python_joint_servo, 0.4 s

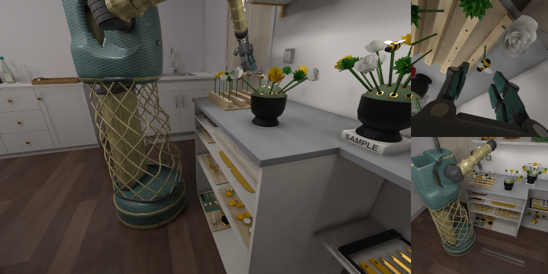R joints 107 -2 65 91 89 80 -51, 713 209 1075, 31 -25 -92, 61 79 -1, 53. Torso joints 786. Base. Camera 734 -1091 1146, -22 89 -40, 97 23 -1
arm.servo_j([1.875, -0.036, 1.140, 1.588, 1.553, 1.397, -0.892])
arm.gripper.move(0.053)
torso.move(0.786)
base.move(0.000, 0.000, 0.000)

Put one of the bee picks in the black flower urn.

arm.servo_j([1.821, -0.049, 1.110, 1.576, 1.504, 1.371, -0.867])
base.move(0.000, 0.000, -0.001)
